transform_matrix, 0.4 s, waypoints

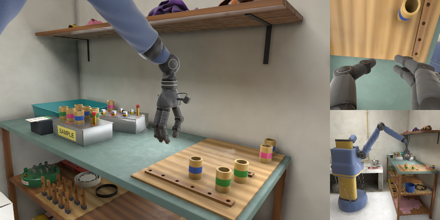R 211 -970 108, -2 -2 -100, -39 92 -1, 47, tips 0 -36 176, 15 34 178, -15 34 178. Base. Camera -522 -526 372, 85 -49 -19, -50 -87 2
matrix: -0.919 -0.393 -0.024 0.211 -0.393 0.919 -0.021 -0.970 0.031 -0.010 -0.999 0.108; gripper: 0.047; thumb: 0.000 -0.036 0.176; index: 0.015 0.034 0.178; middle: -0.015 0.034 0.178
base: 0.000 0.000 0.000

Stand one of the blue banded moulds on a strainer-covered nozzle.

matrix: -0.905 -0.395 -0.157 0.052 -0.388 0.919 -0.073 -0.977 0.173 -0.006 -0.985 0.110
